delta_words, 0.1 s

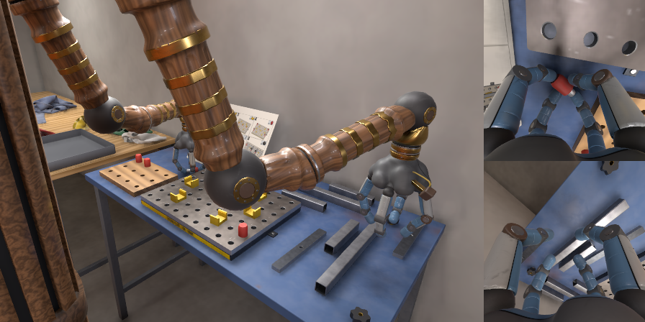R 363 449 665, 0 100 0, -74 0 67, 59, tips 0 -40 179, 39 0 179, 0 40 179, -40 0 179. L -210 585 1265, 1 100 0, 23 0 -97, 23, tips 0 23 179, 34 0 178, 0 -20 178, -31 0 178. Base. Camera 1454, 0 39 92, 100 -1 0

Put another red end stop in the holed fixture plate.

R right 0 tipaway 0 open 1t500500500i500500500m500500500r500500500 L up 1 away 1 cw 1 close 15t500493497i489500495m500509495r511500496 B500500500
